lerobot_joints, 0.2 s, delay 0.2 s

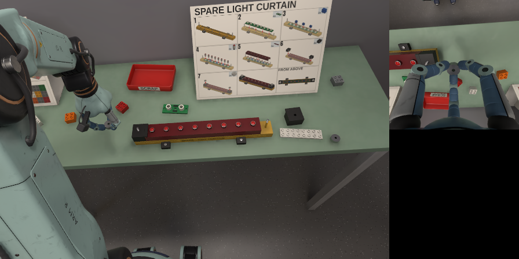R joints -13 11 114 -2 47 -43, 391 91 110, -2 0 -100, 55 83 -1, 20, tips 0 -19 146, 15 8 146, -16 8 145. Torso joints 253. Base. Camera -29 -196 722, 53 5 -85, -3 -100 -7
{"j1.pos": -12.7, "j2.pos": 11.2, "j3.pos": 114.3, "j4.pos": -2.0, "j5.pos": 47.1, "j6.pos": -42.7, "grip.pos": 14, "thumb_x.pos": 0.0, "thumb_y.pos": -18.7, "thumb_z.pos": 145.8, "index_x.pos": 15.1, "index_y.pos": 8.4, "index_z.pos": 146.1, "middle_x.pos": -15.9, "middle_y.pos": 7.9, "middle_z.pos": 145.4, "t1.pos": 252.6, "forward.pos": 0.0, "left.pos": 0.0, "turn_left.pos": 0.0}

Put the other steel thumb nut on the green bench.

{"j1.pos": -13.2, "j2.pos": 16.9, "j3.pos": 116.1, "j4.pos": -2.3, "j5.pos": 40.1, "j6.pos": -32.3, "grip.pos": 4, "thumb_x.pos": 0.0, "thumb_y.pos": -2.2, "thumb_z.pos": 137.8, "index_x.pos": -1.7, "index_y.pos": -4.1, "index_z.pos": 135.7, "middle_x.pos": 0.0, "middle_y.pos": -3.1, "middle_z.pos": 136.0, "t1.pos": 252.6, "forward.pos": 0.0, "left.pos": 0.1, "turn_left.pos": 0.0}
